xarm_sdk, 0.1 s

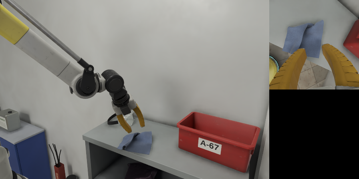R 549 164 111, 40 25 -88, 92 -11 38, 42. Camera 380 -557 493, 22 94 -27, 97 -23 -1
arm.set_servo_cartesian([549.4, 164.2, 111.4, 156.6, -15.6, 90.1])
arm.set_gripper_position(324)

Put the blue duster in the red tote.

arm.set_servo_cartesian([560.1, 158.2, 100.3, 165.4, -28.4, 75.3])
arm.set_gripper_position(306)
